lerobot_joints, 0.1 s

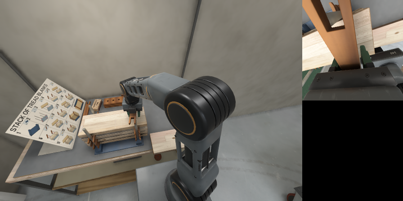R joints -24 10 112 1 58 34, 417 163 228, -1 1 -100, -17 -99 -1, 40. Torso joints 497. Base. Head -12 46. Camera 19 150 727, 68 -14 -72, -20 -98 0
{"j1.pos": -24.3, "j2.pos": 9.7, "j3.pos": 112.3, "j4.pos": 0.6, "j5.pos": 58.3, "j6.pos": 33.5, "grip.pos": 43, "t1.pos": 497.3, "forward.pos": 0.0, "left.pos": 0.0, "turn_left.pos": 0.0, "pan.pos": -11.6, "tilt.pos": 45.7}

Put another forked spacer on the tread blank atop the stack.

{"j1.pos": -24.3, "j2.pos": 8.5, "j3.pos": 110.9, "j4.pos": 0.6, "j5.pos": 60.9, "j6.pos": 33.6, "grip.pos": 43, "t1.pos": 497.3, "forward.pos": 0.1, "left.pos": 0.0, "turn_left.pos": 0.0, "pan.pos": -11.7, "tilt.pos": 45.7}
